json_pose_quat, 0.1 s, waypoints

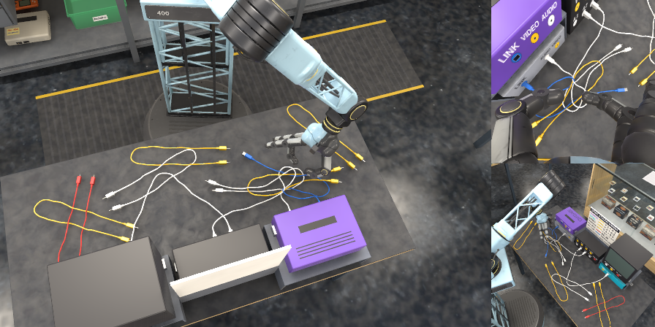R 556 387 147, 38 -38 -85, -62 -78 7, 28, tips 0 -27 158, 30 125 157, 0 25 160, -30 123 158. Base. Camera 1095 138 1374, -41 5 -91, 0 100 6
{"arm": {"position": [0.556, 0.387, 0.147], "rotation": [0.121, 0.909, -0.309, 0.250], "gripper": 0.028, "thumb": [0.000, -0.027, 0.158], "index": [0.030, 0.125, 0.157], "middle": [0.000, 0.025, 0.160], "ring": [-0.030, 0.123, 0.158]}, "base": [0.000, 0.000, 0.000]}

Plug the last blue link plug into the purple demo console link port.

{"arm": {"position": [0.525, 0.331, 0.144], "rotation": [0.206, 0.797, -0.530, 0.204], "thumb": [0.000, -0.027, 0.159], "ring": [-0.030, 0.125, 0.157]}}
